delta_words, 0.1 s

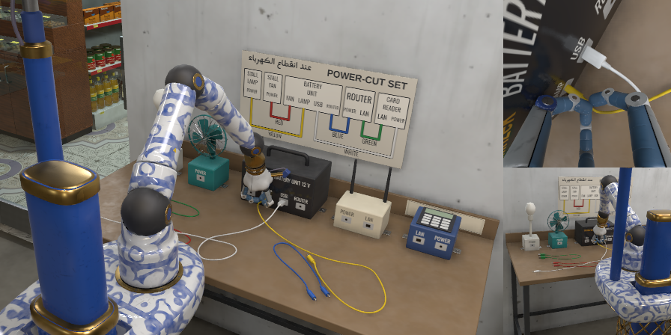R 72 854 1520, 17 94 31, -44 35 -83, 2, tips 0 -1 126, 12 5 133, -12 5 133. Base. Camera 894, 2 43 90, 100 -4 0

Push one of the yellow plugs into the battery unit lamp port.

R left 3 up 18 near 6 tipaway 0 open 22t500480506i505506499m494507498
